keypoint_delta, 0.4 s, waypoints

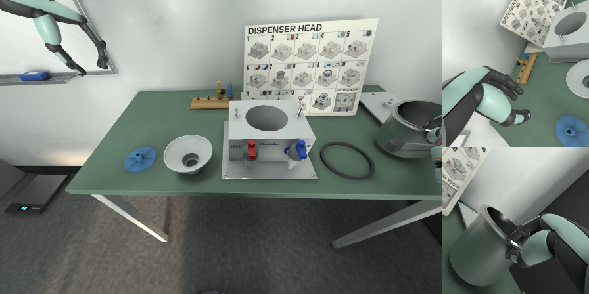R 473 282 268, 43 79 43, 55 -61 57, 0, tips 10 33 103, 22 40 104, 5 45 105. L -252 107 314, 0 100 0, -55 0 -84, 26, tips 12 -20 104, 21 -58 106, 5 -59 106. Base. Camera 393, -4 75 67, 100 5 0

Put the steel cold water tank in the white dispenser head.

R487452498493499507491499508t509526487i495491496m499485490 L500500500497500496502500503t500500500i500500500 B500500500
